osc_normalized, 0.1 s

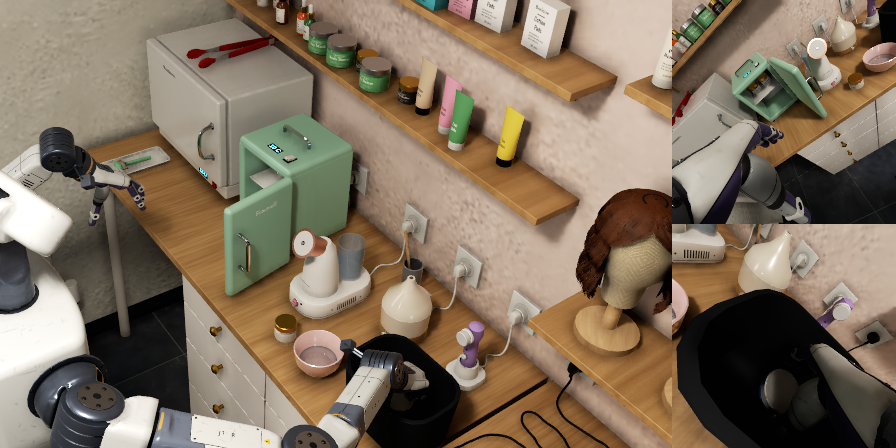R 719 -235 859, 0 0 -100, 98 21 0, 64, tips 15 6 125, 24 85 125, 6 86 125, -10 40 66, -21 39 60. L 387 395 1085, 0 0 -100, -100 0 0, 96, tips 15 12 123, 21 -106 124, 4 -106 125, -13 -107 122, -28 -104 102. Base. Camera -162 -1051 2265, 50 61 -62, 80 -59 7

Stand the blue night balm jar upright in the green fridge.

[0.000, 0.000, 0.000, 0.000, 0.000, 0.000, 0.10, 0.000, 0.029, 0.003, 0.003, 0.008, 0.000, 0.000, -0.010, 0.000, 0.000, 0.000, 0.000, 0.000, 0.000, 0.000, 0.000, 0.000, 0.000, 0.000, 0.000, 0.000, -1.00, 0.000, 0.000, 0.000, 0.000, 0.000, 0.000, 0.000, 0.000, 0.000, 0.000, 0.000, 0.000, 0.000, 0.000, 0.000, 0.000, 0.000, 0.000]
